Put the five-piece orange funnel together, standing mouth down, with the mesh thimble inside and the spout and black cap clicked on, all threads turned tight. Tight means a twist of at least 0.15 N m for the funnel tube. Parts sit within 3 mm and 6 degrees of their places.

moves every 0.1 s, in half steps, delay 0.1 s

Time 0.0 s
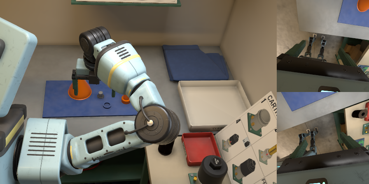C545 R483706450500600500600500500110e526667388 L401710462499600499600501501110e326671462

hold
R500494500 L500494500e502508506
R499480498e496476493 L499478498e509512513
R501462497502500499500e493458490 L499462498503500501500e513506513
R501450497e492448488 L499450498e514492507
R499450498501500502500e493446490 L501450497e514484503
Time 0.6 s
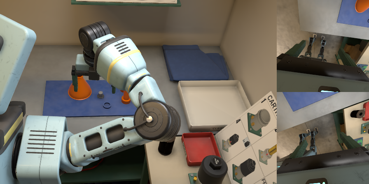C545 R483700450501600501600499500110e525662387 L401704462499600501600501501110e327672464

R500454500501500502500e494446492 L502454499e512478499
R501456502e496444493 L501456502e508476497
R500460500e495444496 L499462503e504476495
R499474503497500499500e497446499 L499476503e501482494
R501494504e498468504 L499494503497500499500e503502501
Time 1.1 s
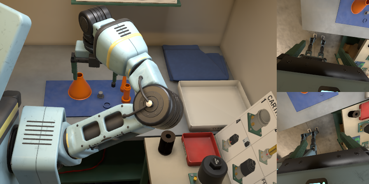C545 R483689450500600501600500500110e524647384 L401692462499600501600501501110e330666463

L499506503
L501506502
hold
hold
hold
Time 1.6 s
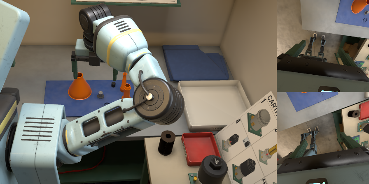C545 R483688450500600500600500500110e523643385 L402692462500600499600500501110e330667463

R498500501 B499497506
B498490517
B496482530
B495476540
B494471549
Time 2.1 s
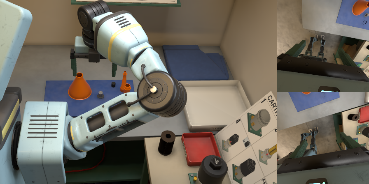C545 R482688455501600500600499507110e526643391 L400692462500600499600500507110e330667459

B493468554
B493468556
B494469555
B494471551
B494475543
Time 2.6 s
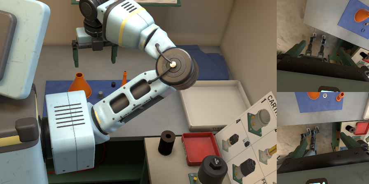C545 R481688469500600500596500527110e537643414 L400692459500600499596500528110e331667443

B496481533
B498488521
B499495509
hold
hold
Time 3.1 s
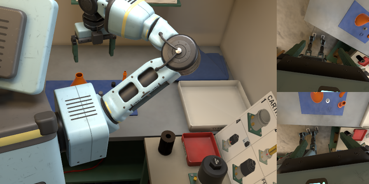C545 R480688475500600500593500535110e540643428 L399692458500600499593501536110e332667434

hold
hold
hold
hold
hold
R504526517500502500495
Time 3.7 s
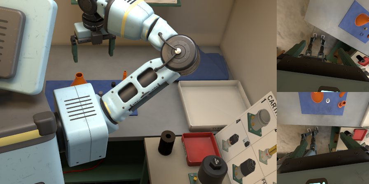C545 R480688475500600500594500535110e540643428 L399692458500600499593500536110e332667434

R507554536500504500490
R509570547500504500500
R511576553500506500495
R509580554
R509582554501504502495
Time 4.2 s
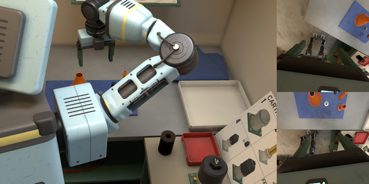C545 R482702484501600500595500532095e540647435 L399692458500600499593500536110e332667434

R511580553501506502500
R512580554500506500495
R510580556500504500500
R510580556503504501495
R510580556503506501500
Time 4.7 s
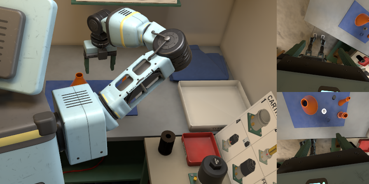C545 R484725499500600499596500528085e537652446 L399692458500600499593501536110e332667434

R510580556501506502495
R510580556501506502500
R509578554502506499495
R509568547502504499500
R506554539503504501500
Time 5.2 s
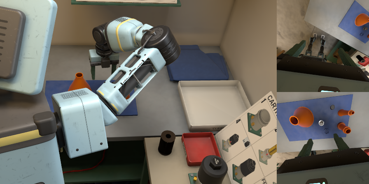C545 R488747514500600499597500523070e530659459 L399692458500600499593501536110e332667434

R503530522
R500508507
hold
hold
R493526500500500500493
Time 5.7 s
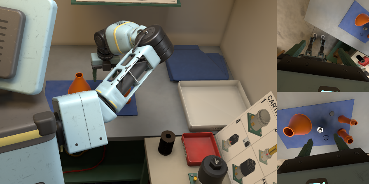C545 R488755519500600500598500521070e527662463 L399692458500600499593500536110e332667434

R487554499498500501485
R486570500
R487570499500500500493
R492564498
R494554499501500502492
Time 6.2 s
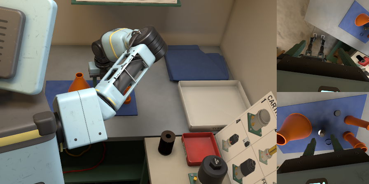C545 R486768519500600499598500521048e522667469 L399692458500600499593501536110e332667434

R497542499
R500530500
R501516502
hold
hold
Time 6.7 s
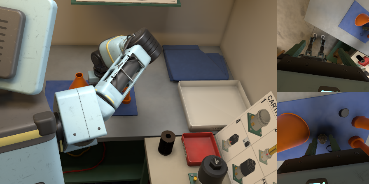C545 R485779519500600500598501521040e519672472 L399692458500600499593500536110e332667434

hold
R500500500500500500473
hold
hold
hold
hold
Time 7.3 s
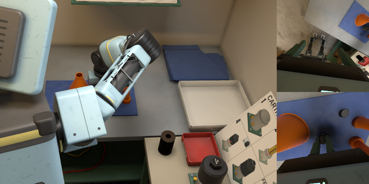C545 R485779519499600500598501522018e519672472 L399692458500600499593500536110e332667434

R499500498500500500493
R497484499500492500504
R494456502500478500500
R482432505500468500500
R469420508500464500500
R461418509499462498500
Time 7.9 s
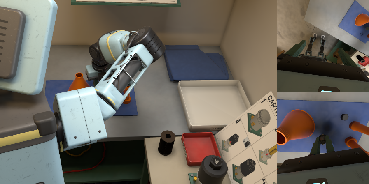C545 R482768519499600500592501539018e521669470 L399692458500600499593500536110e332667434

R456420513499462498500
R449426514500464500500
R441436515500464500500
R438456515500464500500
R443480516500464500500
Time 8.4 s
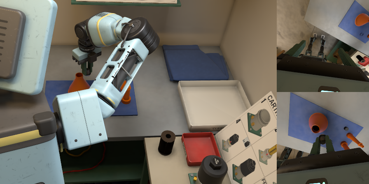C545 R468748523500600500573500568018e516661470 L399692458500600499593501536110e332667434

R460496512500472500500
hold
hold
hold
R500500500
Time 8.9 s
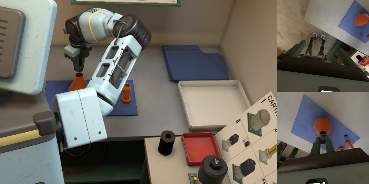C545 R461747525500600499561500579018e510660473 L399692458500600499593500536110e332667434

R498508501
R499522503
R501530504
R499528503
R500520500
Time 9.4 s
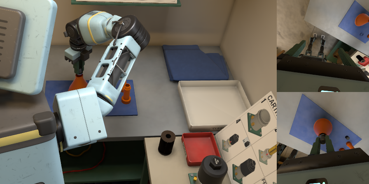C545 R461751525500600499562501579018e509662475 L399692458500600499593500536110e332667434

R500516500
R500510500
R500508500500498500500
hold
hold
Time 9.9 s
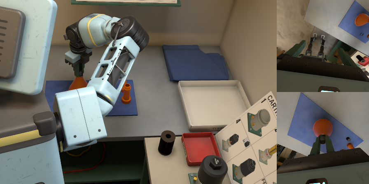C545 R461754525500600499561500579018e508664475 L399692458500600499593500536110e332667434

hold
R500500500500500500519
hold
R500500500
hold
hold
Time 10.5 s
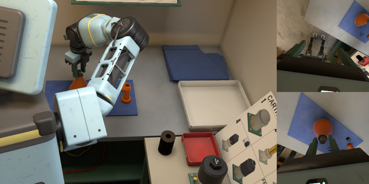C545 R461754525500600499561500579037e508664475 L399692458500600499593500536110e332667434

hold
R509482499500472500500
R519468497500444500505
R532468493500436500500
R541478490500434500503
R550488489500434500500
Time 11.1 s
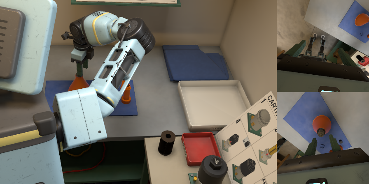C545 R465749524500600499532501595042e513663473 L399692458500600499593500536110e332667434

R557496489502434499500
R563500487502434499500
R563502487500434500505
R563504487500434500500
R562504488500434500503
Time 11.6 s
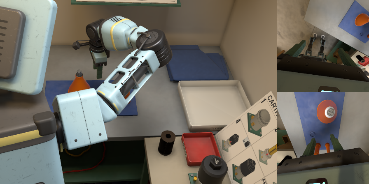C545 R482748521500600500464500593050e527667465 L399692458500600499593500536110e332667434

R563504487500434500500
R563504487500434500500
R563504487502434499500
R562504488502434499505
R557504489500434500500
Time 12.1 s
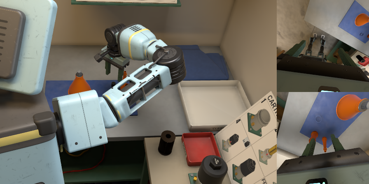C545 R500749517500600501416500554057e540675455 L399692458500600499593500536110e332667434

R556504490500432500500
R549502491500432500500
R541502492502438499500
R523502495502462499500
R506500498499488498503
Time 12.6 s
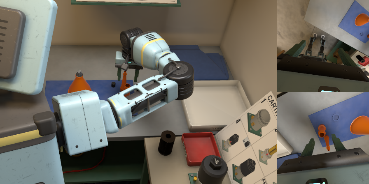C545 R513750515500600501400500498058e547683447 L399692458500600499593500536110e332667434

R500500500499498498500
hold
R500500500
hold
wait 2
R500530500500500500497
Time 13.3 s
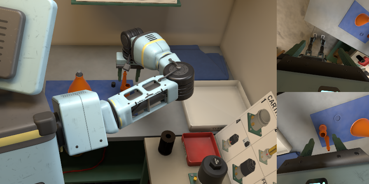C545 R513750515500600500400500496061e548683446 L399692458500600499593500536110e332667434

R499560498500500500495
R499570498
R500562500
R500548500
R499534498499502503500
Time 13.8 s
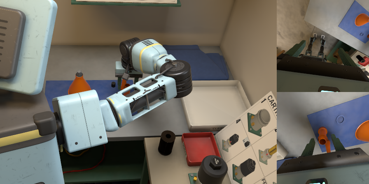C545 R513763514501600500400501495056e546683449 L399692458500600499593501536110e332667434

R499518498
R500506500500500500497
R501500502502498499497
hold
R500500500500500500500
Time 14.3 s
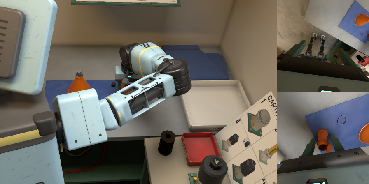C545 R513768514500600500400500496053e545683451 L399692458500600499593500536110e332667434

hold
hold
R500500500500500500467
hold
hold
hold
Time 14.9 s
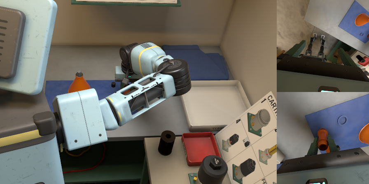C545 R513768514500600500400500496030e545683451 L399692458500600499593500536110e332667434

R496484501500496500500
R487454502500488500500
R470432505500480500500
R452426510500478500500
R437426513500478500500
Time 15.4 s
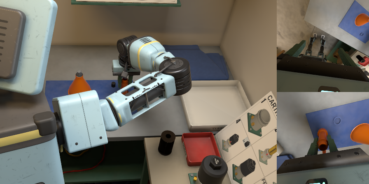C545 R509757515500600500401500485030e545681450 L399692458500600499593500536110e332667434

R431428515500480500500
R429428513500480500500
R429430513498478501500
R424436516498478501500e454458533
R417448516500480500500e448464537
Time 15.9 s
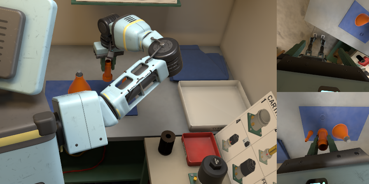C545 R489738519500600500406500465030e536669457 L399692458500600499593501536110e332667434

R411462518500480500500
R408474520500480500500
R416486517500478500500
R429496513501478502500
R455500508501484502500
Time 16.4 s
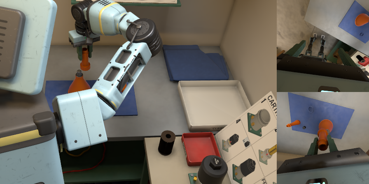C545 R466730524500600499415500447030e519660468 L399692458500600499593500536110e332667434

R482500505
hold
hold
hold
R499514498
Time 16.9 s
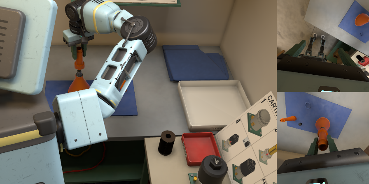C545 R462730525500600500418500443030e515660470 L399692458500600499593500536110e332667434

R499530498
R500540500
R500542500
R500538500
R500530500
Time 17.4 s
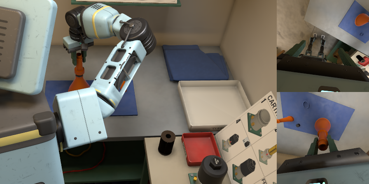C545 R461739524500600500418500443030e514662472 L399692458500600499593500536110e332667434

R500522500
R500518500
hold
hold
hold
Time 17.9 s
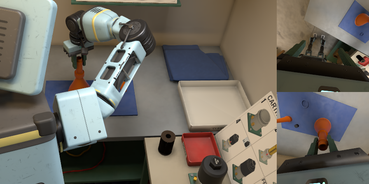C545 R461742524499600500418500443030e514664473 L399692458500600499593500536110e332667434

hold
R500510500499544498500
R500512500497588499500
R500508500498604501500
R500500500500598500500
R501500497500562500500
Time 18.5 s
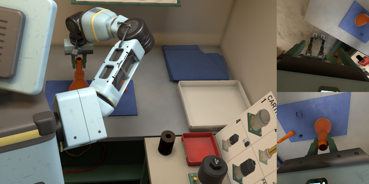C545 R461744525500600500400499492030e513663473 L399692458500600499593500536110e332667434

R500500500500522500500
R500500500
hold
hold
R500506500
R500510500500506500500
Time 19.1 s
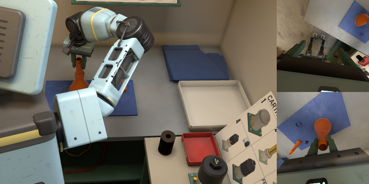C545 R461744524500600500402500520030e512661473 L399692458500600499593500536110e332667434

R500512500498542501500
R501512497497582499500
R501512497497598499500
R501510497497602499500
R502510499497602499500e491492501
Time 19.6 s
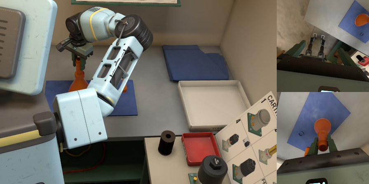C545 R461744525499600500423499564029e511660473 L399692458500600499593500536110e332667434

R503510498497602499500e497500502
R503510498497604499500e496498501
R502510496497604499500e501506502
R502510496497602499500e498502501
R502510496497602499500e498500501
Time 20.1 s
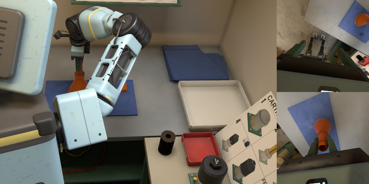C545 R461744525499600501509499600029e510658472 L399692458500600499593500536110e332667434

R502510496497602499500e499504503
R502510496496604501500e499504503
R502510496496604501500e501506502
R502510496497602499500e497502502
R501508497497602499500e501506502
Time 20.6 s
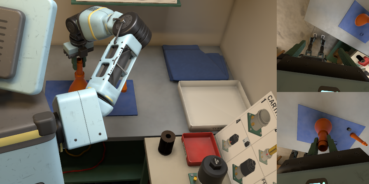C545 R461745525499600501587500549029e509658472 L399692458500600499593500536110e332667434

R501510497497602499500e499504503
R501510497497602499500e501504502
R501510497498604501500e501504502
R501510497498604501500e500502500
R501508497497602499500e501506502
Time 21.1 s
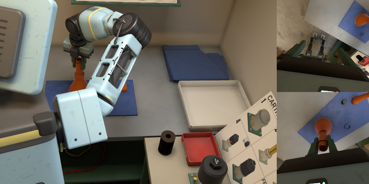C545 R461745525500600501590501457029e509658473 L399692458500600499593500536110e332667434

R501508497497602499500e497502502
R501510497498602501500e498500501
R501508497498602501500e499504503
R499508498497602499500e492496503
R499508498497604499500
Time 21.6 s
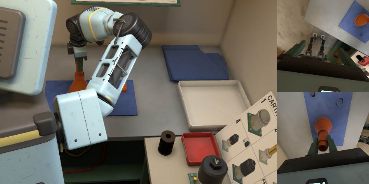C545 R462745525499600501517501401029e510658472 L399692458500600499593500536110e332667434

R499508498497596499500
R500508500497560499500
R500508500
hold
R502508499500502500500
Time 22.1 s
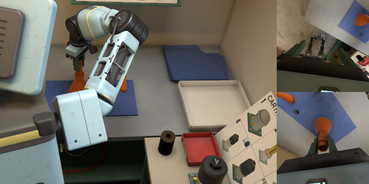C545 R461745524500600500454500411029e507655472 L399692458500600499593500536110e332667434

hold
R500508500
R500508500497500499512
R500504500
R500500500500492500500
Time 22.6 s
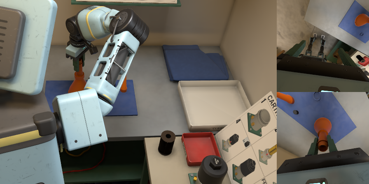C545 R461745524500600500453500412033e507655472 L399692458500600499593500536110e332667434

R498494501502456499500
R500498500500418500500
R500500500500402500500
R501502502501400502500
R500500500500398500500
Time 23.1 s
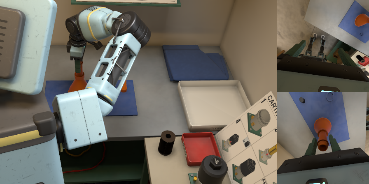C545 R461745524500600500503500400041e509658473 L399692458500600499593500536110e332667434

R502500499502398499500
R500500500503398501500
R500500500500398500500
R500502500500398500500
R500500500500398500500
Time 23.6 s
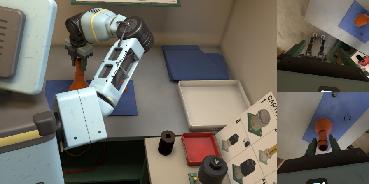C545 R461745524500600500578501438041e512662473 L399692458500600499593500536110e332667434

R500500500500396500500
R500500500500398500500
R500502500501398502500
R500502500503398501500
R500500500502398499500
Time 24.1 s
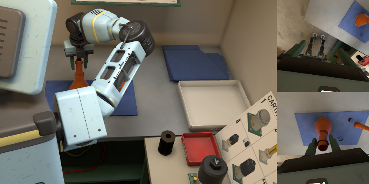C545 R461745524499600500592501538041e514666473 L399692458500600499593500536110e332667434

R500498500502398499500e507518503
R500500500500398500500
R500502500500398500500
R498500501503398501500
R500502500502398499500
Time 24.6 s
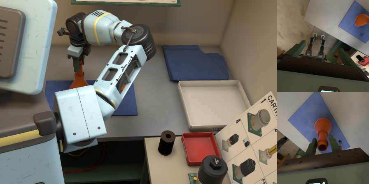C545 R461745524500600500521500598041e516669474 L399692458500600499593500536110e332667434

R500500500500398500500
R500500500500398500500
R500500500502398499500
R500500500502398499500
R500500500500398500500e507512500
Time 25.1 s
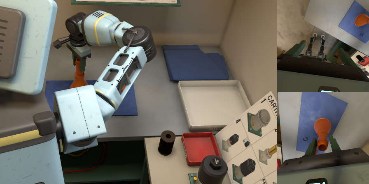C545 R461745524500600500431500572041e517671474 L399692458500600499593500536110e332667434

R500500500501398502500
R502500499501398502500
R500498500500396500500
R500502500502396499500
R498502501502406499500
